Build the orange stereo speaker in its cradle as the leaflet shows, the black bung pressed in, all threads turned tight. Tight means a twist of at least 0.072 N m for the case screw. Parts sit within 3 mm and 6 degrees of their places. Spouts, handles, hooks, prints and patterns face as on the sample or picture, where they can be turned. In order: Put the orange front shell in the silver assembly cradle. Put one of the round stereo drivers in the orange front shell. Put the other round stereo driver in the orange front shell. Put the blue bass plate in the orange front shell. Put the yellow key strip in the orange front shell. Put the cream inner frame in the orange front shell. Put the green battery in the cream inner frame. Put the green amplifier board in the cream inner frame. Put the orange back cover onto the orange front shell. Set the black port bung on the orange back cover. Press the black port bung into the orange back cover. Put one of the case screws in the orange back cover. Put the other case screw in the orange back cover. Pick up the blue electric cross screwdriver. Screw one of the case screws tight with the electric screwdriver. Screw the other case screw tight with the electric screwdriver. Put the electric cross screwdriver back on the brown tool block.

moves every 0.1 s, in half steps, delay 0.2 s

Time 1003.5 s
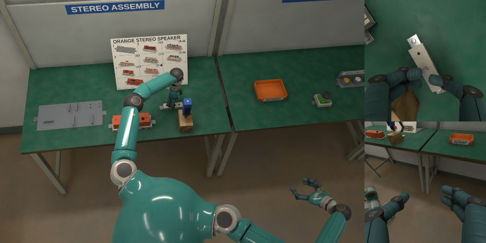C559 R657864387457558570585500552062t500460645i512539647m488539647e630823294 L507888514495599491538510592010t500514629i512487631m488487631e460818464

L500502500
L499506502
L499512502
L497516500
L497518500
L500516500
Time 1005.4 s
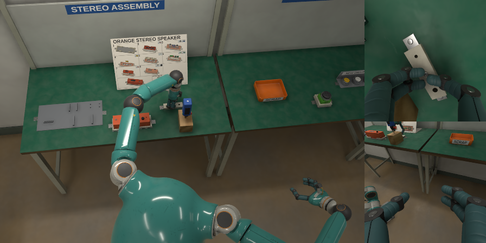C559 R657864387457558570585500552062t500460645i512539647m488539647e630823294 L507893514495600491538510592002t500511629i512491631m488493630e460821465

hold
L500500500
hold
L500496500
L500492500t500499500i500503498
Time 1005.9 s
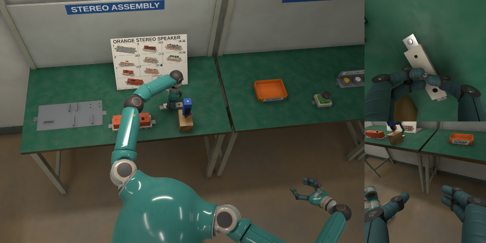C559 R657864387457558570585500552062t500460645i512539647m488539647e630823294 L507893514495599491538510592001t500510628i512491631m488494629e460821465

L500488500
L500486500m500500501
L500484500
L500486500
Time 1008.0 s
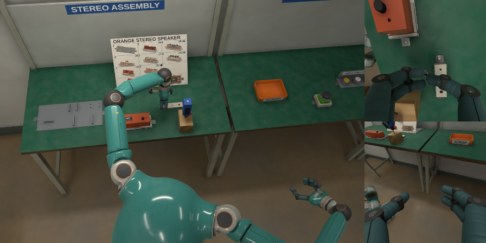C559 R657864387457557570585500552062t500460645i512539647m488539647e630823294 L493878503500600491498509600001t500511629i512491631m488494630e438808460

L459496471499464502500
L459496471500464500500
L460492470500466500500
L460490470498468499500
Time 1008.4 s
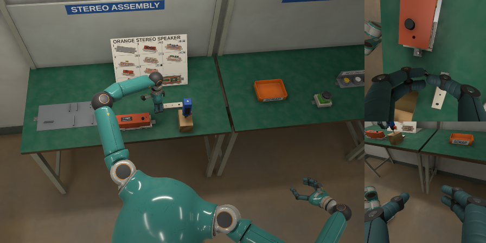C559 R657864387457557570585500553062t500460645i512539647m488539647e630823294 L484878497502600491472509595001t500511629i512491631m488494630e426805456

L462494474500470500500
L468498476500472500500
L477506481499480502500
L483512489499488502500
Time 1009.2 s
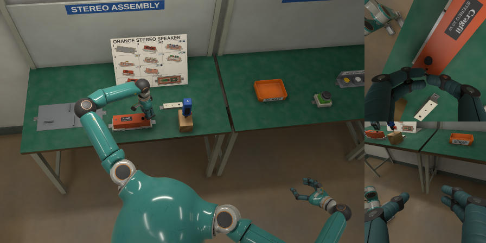C559 R657864387457558570585500552062t500460645i512539647m488539647e630823294 L472878487505600493440509579001t500511629i512491631m488494630e411805447

Lt500498499i500503499
hold
hold
L500502500
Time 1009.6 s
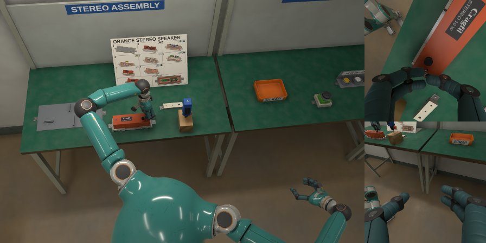C559 R657864387457558570585500552062t500460645i512539647m488539647e630823294 L472879487505600493440509579001t500510629i512491632m488494630e411805447

hold
L500502500
L502504501
L500506500
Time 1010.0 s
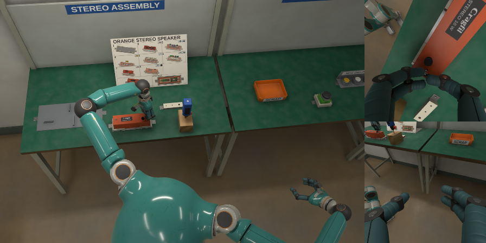C559 R657864387457558570585500552062t500460645i512539647m488539647e630823294 L472879487505600493440509579001t500510629i512491632m488494630e411805447

L500506500
Li500504498
L500502500
L500502500
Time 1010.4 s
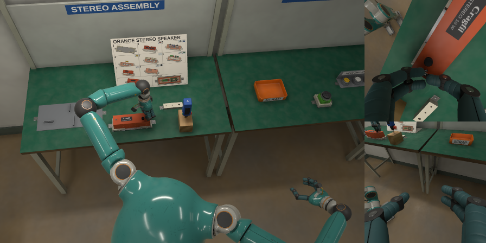C559 R657864387457558570585500552062t500460645i512539647m488539647e630823294 L472880487505600493440509579001t500510629i512491632m488494630e411805447

hold
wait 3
L499500502
hold
hold
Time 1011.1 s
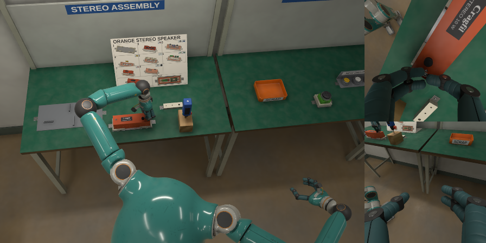C559 R657864387457558570585500552062t500460645i512539647m488539647e630823294 L472880488505600493440509579001t500510629i512491632m488494630e411805448

hold
L500502500
hold
L500502500
L500502500
L500502500
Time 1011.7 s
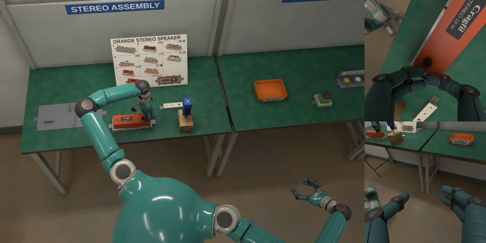C559 R657864387457558570585500552062t500460645i512539647m488539647e630823294 L472880488505600493440509579001t500510629i512491632m488494630e411806448

hold
hold
L500502500
hold
L500502500
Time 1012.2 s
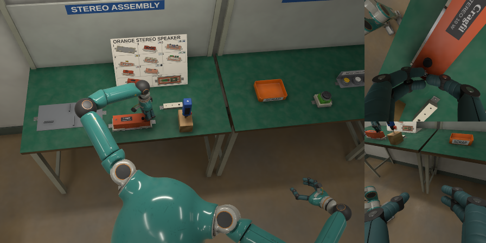C559 R657864387457558570585500552062t500460645i512539647m488539647e630823294 L472881488505600493440509579001t500510629i512491632m488494630e411806448

L500502500
Li500504497
hold
hold
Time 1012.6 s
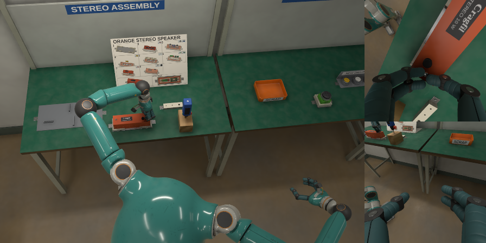C559 R657864387457558570585500552062t500460645i512539647m488539647e630823294 L472881488505600493440509579000t500510629i512491632m488494630e411806448

hold
hold
L502502501
hold
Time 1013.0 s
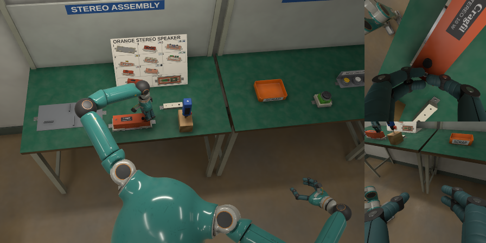C559 R657864387457558570585500552062t500460645i512539647m488539647e630823294 L472881488505600493440509579001t500510629i512491632m488494630e411806448

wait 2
Lt500499500i500502499
Lt500499500i500501500
Lt500502500i500498500m500498500
Lt500503500i500497500m500497500
Lt500505500i500495500m500495500
Lt500502500m500495500
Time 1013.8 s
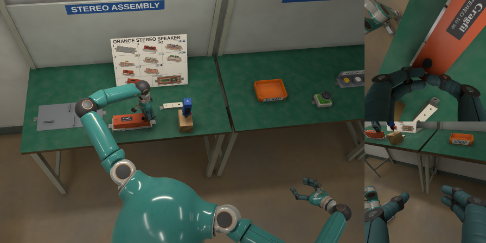C559 R657864387457558570585500552062t500460645i512539647m488539647e630823294 L472882488505600493440509579002t500511629i512490632m488493630e411806448

Lt500501500i500498499m500496500
Li500500499
hold
hold
L500496500
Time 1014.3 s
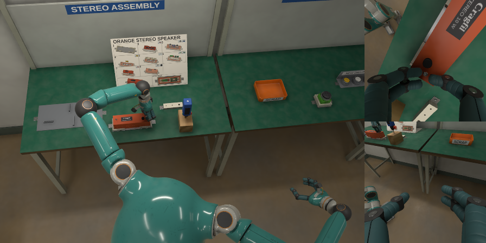C559 R657864387457558570585500552062t500460645i512539647m488539647e630823294 L472882488505600493440509579010t500514629i512487631m488488630e411806448

L500490500
L500480500
L500476500
L498480499
L500488500
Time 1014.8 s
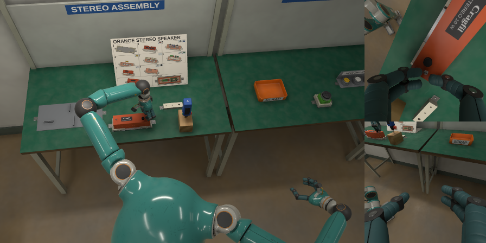C559 R657864387457558570585500552062t500460645i512539647m488539647e630823294 L472879488505600493440509579010t500514629i512487631m488488630e411805447

L500494500
hold
hold
B500500501
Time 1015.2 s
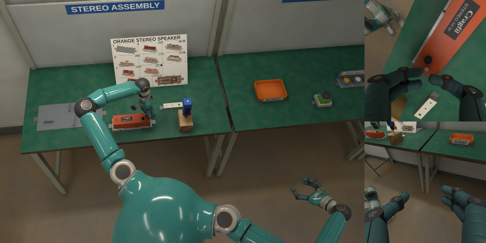C559 R657864387457558570585500552062t500460645i512539647m488539647e630823294 L472876488505600493440509579010t500514629i512487631m488488630e411805447

B500501510
B499501527
B498501544
B498502555
B498503560
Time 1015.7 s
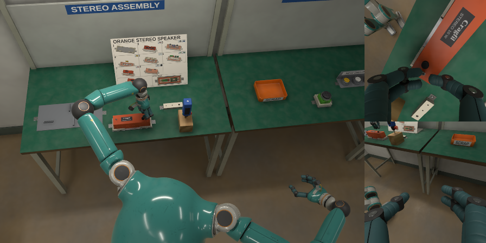C559 R655864393455557568583500555062t500460645i512539647m488539647e631823299 L466876487505600493437509577010t500514629i512487631m488488630e407805444

L500500500 B498502558
B498501548
B498501532
B499501514
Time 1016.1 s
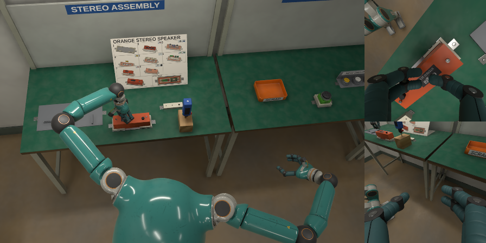C559 R642864419444558559572500569062t500460645i512539647m488539647e635823322 L440876478507600494424509565010t500514629i512487631m488488630e388805425

hold
hold
hold
hold
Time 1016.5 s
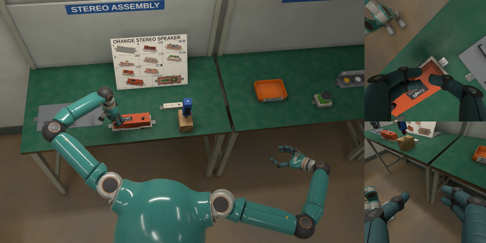C559 R636864427440558556568500573062t500460645i512539647m488539647e635823330 L431876474507600494421509560010t500514629i512487631m488488630e383805418

hold
R489498504500502500500t500498500i500502500m500502500 L497498500499504502500
R475498511500504500500 L495494503497508503500
R455496520502508501500 L489492507496516505500
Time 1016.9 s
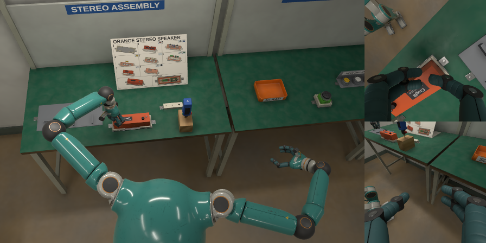C559 R637864427440558556568500573062t500460645i512539647m488539647e635823329 L432876474507600494421509560010t500514629i512487631m488488630e383805418

R437492529502512501500 L485492509494524508500
R420490535502516501500 L481492510491528511500
R407488540502518501500 L478494511493532512500
R405488543502518501500e498488499 L477498512493534512500
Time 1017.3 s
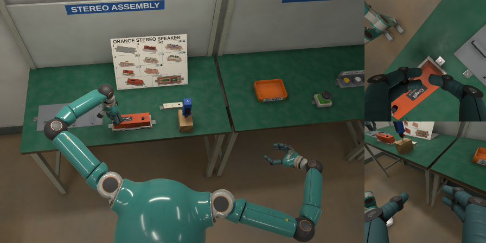C559 R627863431443557559572500569065t500458645i512541647m488540647e634823326 L429875475502600490428508569010t500514629i512487631m488488630e385804420

R406488545502518501500 L477500512491534514500
R409488547504518501500 L478498511493534515500
R412488550504518501500 L478496511496532515500
R425488550502516501500 L480496509497528513500
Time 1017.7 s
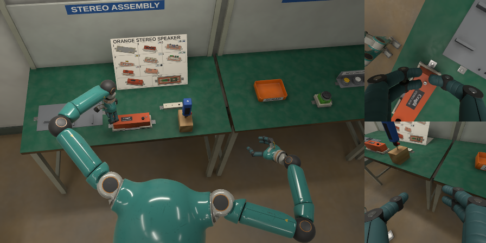C559 R607860440452556567581500559065t500458645i512541646m488541647e634819326 L424874477490598485446508584010t500514629i512487631m488488630e389805425

R439490548502514501500 L481496508497526513500e511492506
R448492548503512503500 L484496507498524512500e507492504
R451492550503512503500 L486496507500522510500e506492502
R452492551502512501500 L485498506497522510500e506494502
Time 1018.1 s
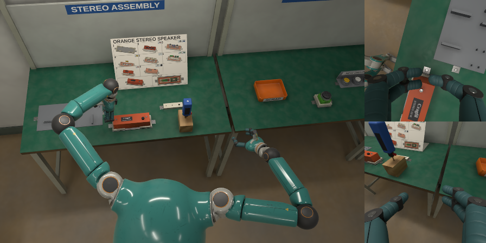C559 R590858450460555573587499549065t500458645i512541646m488541647e636810338 L419873479476596485466506594010t500514629i512487631m488488630e392804427

R451492553502512501500 L484496507498524512500e503500503
R439492558502514501500 L481496508500528513500
R424490561502516501500 L478494508501530514500
R413486558504516501500 L477494509501532514500
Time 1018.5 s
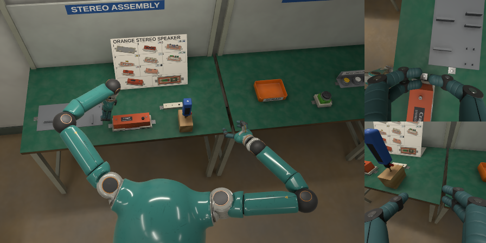C559 R579856461465553577591499542065t500458645i512541646m488541647e637809354 L415872481466593489482506598010t500514629i512487631m488488630e393803427

R408488549504516501500 L477494509503534515500
R403490536504516501500 L478494508503534515500
R398488523504516501500 L478494508503534515500
R395488512502516501500e438534623 L475494508506534515500
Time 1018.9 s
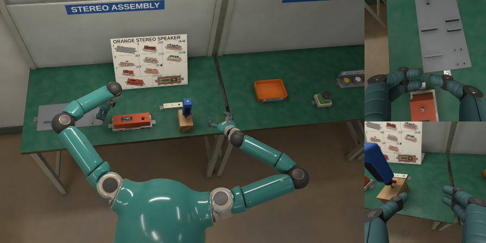C559 R560854473473552581595499532065t500458645i512541646m488541647e633812379 L410870483455589499506504600010t500514629i512487631m488488630e391803426

R397490503502518501500e426546621 L475494508506534515500e487500487
R409492495503518500500e419562607 L476496507507532514500e481494476
R422492490503514500500e420570587 L475494508510532513500e474500471
R446496490500510500500e435556560 L475494508510534513500
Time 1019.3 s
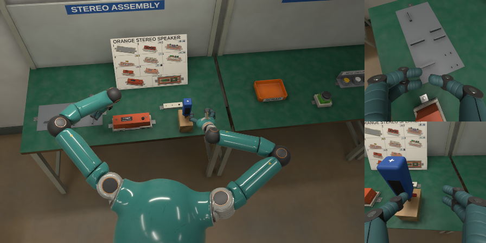C559 R538852476483550585598500520065t500458645i512541646m488541647e620819406 L405869485446583515531504595010t500514629i512487631m488487630e388803422

R469498493500506500500e460532532 L475494508510534513500
R487498497e481514513 L476494507511534512500
R498500499501502498500 L476494507510534510500
L474496507511534509500
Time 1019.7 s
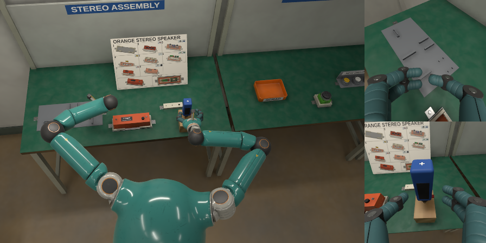C559 R526850474489550586599500512065t500458645i512541646m488541647e606831419 L399867487444576534554502584010t500514629i512487631m488487630e382803416

L472496508514534509500
L474494507514532509500
L475494508514532509500
R500500500 L478494508512530507500
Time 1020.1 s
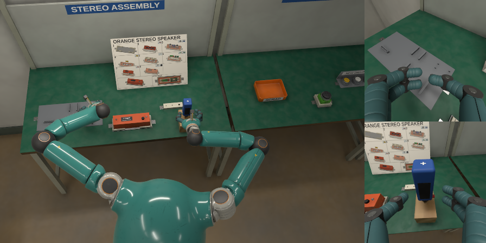C559 R526850474490549587599499511065t500458645i512541646m488541647e605831420 L394866489450568554574500568010t500514629i512487631m488487630e374807405

L479496506511526506500
L486498504507518504500
L490500502506510502500
hold
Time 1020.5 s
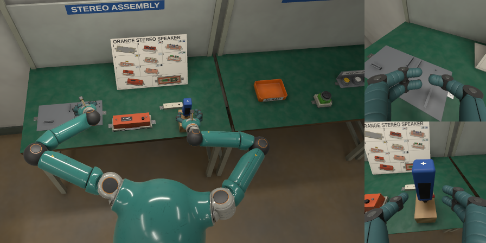C559 R525850474490549587599499511065t500458645i512541646m488541647e605831420 L389864491460560570587500549010t500514629i512487631m488487630e368811393

hold
R499500502
R498504509
R497508516e495522503
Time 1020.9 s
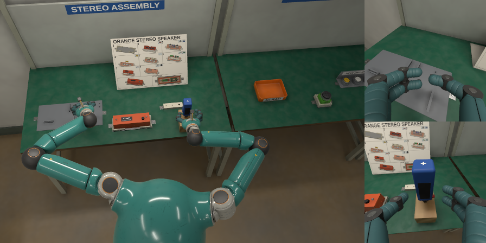C559 R526850474490549587599499511065t500458645i512541646m488541647e605831420 L388864492463557573589500545010t500514629i512487631m488487630e367812391

R497514526e495538503
R496518533499500502500e492544504
R495516535e489544504
R496514530e490544502
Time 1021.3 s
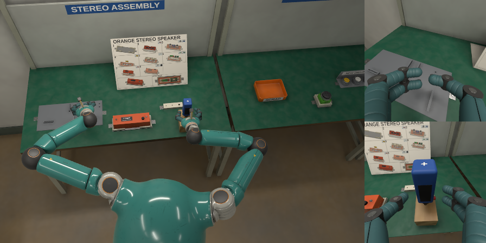C559 R525852477490549586599499511065t500458645i512541646m488541647e604835421 L388864492463557573589500546010t500514629i512487631m488487630e367812391

R496510520e492534501 L500498500
R498508512e496524499
Re498514499
hold
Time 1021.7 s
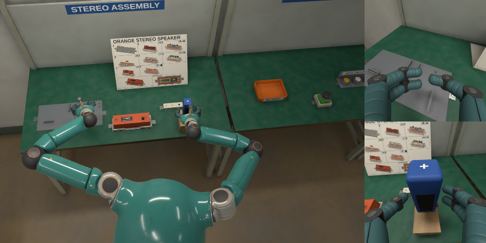C559 R524855484490550586599500511065t500458645i512541646m488541647e601844421 L388864492463557573589500546010t500514629i512487631m488487630e367812391

hold
Rt500504500i500496500m500496500
Rt500505500i500495500m500495500
Rt500505500i500495500m500495500
Rt500505500i500495500m500495500
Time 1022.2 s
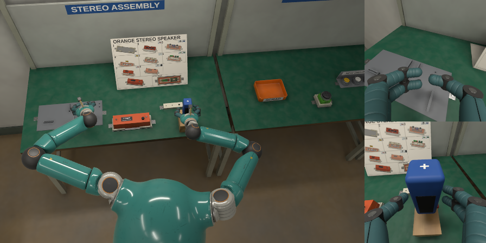C559 R524855484490549586599500511064t500459645i512540647m488540647e601846421 L388864492463557573589500546010t500514629i512487631m488487630e367812391

Rt500505500i500495500m500495500
Rt500505500i500495500m500495500
Rt500505500i500495500m500495500
Rt500505500i500495500m500495500
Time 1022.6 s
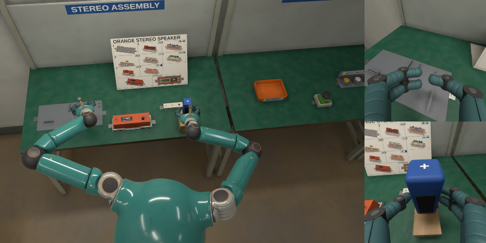C559 R524855484490549586599500511051t500465645i512534647m488534647e601846421 L388864492463557573589500546010t500514629i512487631m488487630e367812391

Rt500505500i500495500m500495500
Rt500505500i500495500m500495500
Rt500501500i500499500m500499500
Rt500515496i500489497m500489497
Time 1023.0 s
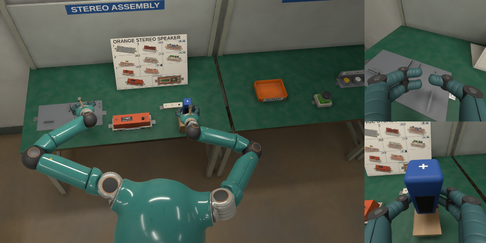C559 R524855484490549586599500511040t500471645i512528647m488528647e601846421 L388864492463557573589500546010t500514629i512487631m488487630e367812391

Rt500530487i500477492m500477492
Rt500539479i500469487m500469487
Rt500538480
Ri500468487m500468487
Rm500467487
hold
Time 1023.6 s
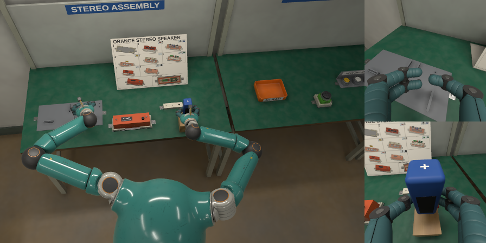C559 R524855484490549586599500511035t500475644i512527646m488527646e601846421 L388864492463557573589500546010t500514629i512487631m488487630e367812391

hold
R500492500
R500482500e495506503
R500462500e489504507
R498450499e490490510
R498434499e494470511
R500428500e490460512
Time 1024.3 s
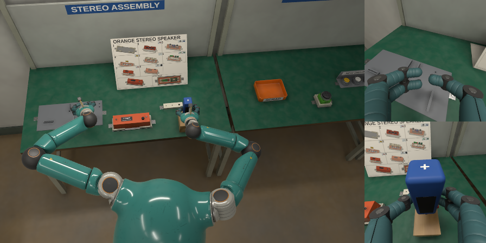C559 R524852484490550586599500511035t500475644i512527646m488527646e600846422 L388864492463557573589500546010t500514629i512487631m488487630e367812391

R500426500e490458512
R497428500e491456511
R490428500500498500500e485456511
R478432498502496501500e476460514
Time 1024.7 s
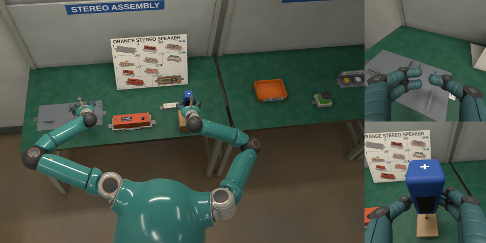C559 R524837484490549586599500511035t500475644i512527646m488527646e597839424 L388864492463557573589500546010t500514629i512487631m488487630e367812391

R454446496500492500500e463466519
R433460497500488500500e451470522 L501502498t500502500i500498499m500498500
R413478496500486500500e438482524 L510502498500504500500
R400490495500484500500e434488523 L524504496502508501500i500499500m500498500
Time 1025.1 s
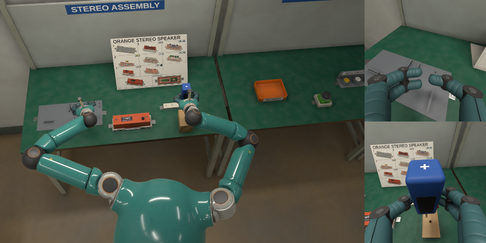C559 R519823484487549586599500515035t500475644i512527646m488527646e592830428 L388864492462557573589500546010t500514629i512487631m488487630e367812391

R394498496500482500500e431492521 L547506497504516501500
R396496494501482498500e429494517 L568508496506524502500
R396500494501482498500e430492512 L585512497507528504500
R396498494502482501500e431488508 L594514502510532503500
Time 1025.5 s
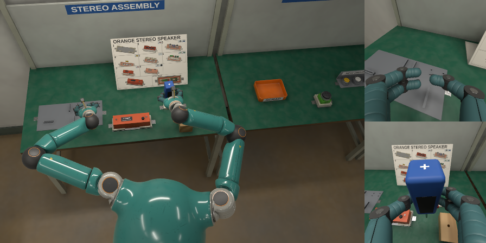C559 R497820483477550584596500527035t500475644i512527646m488527646e577826432 L394865491467556576592500540014t500516629i512485630m488485630e367812391

R396500494500480500500e431492505 L597516508512534502500
R401498494500482500500e433492502 L592514511510532500500
R429498496500488500500 L566510508506524499500
R461498497502492501500 L537504502503514500500
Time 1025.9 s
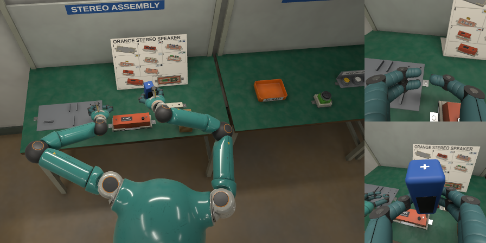C559 R474820481466550580592499540035t500475644i512527646m488527646e561824434 L414868492485550586598500517014t500516629i512485631m488485630e370810398

R477498499502494501500 L524502502503510500500e502508507
R477498499500496500500 L524502502503508500500e496522507
R476498498500496500500 L521504499502508501500e496524505
R476498498500496500500 L523506498502508501500e495528506
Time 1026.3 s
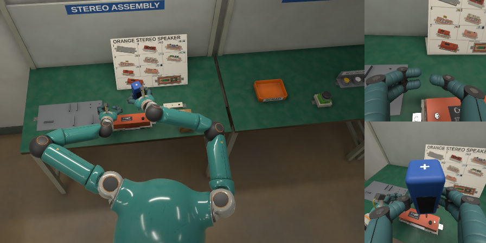C559 R462820480460549577589499546035t500475644i512527646m488527646e553824434 L425869494496546588600500504014t500516629i512485631m488485630e372811403

R477502499500496500500 L524504499503508500500e496526505
R477496497502496501500 L524502502503508500500e498524506
R474500497500496500500 L527504499503510500500e495532503
R468496497500494500500 L529502496504510501500e495542503
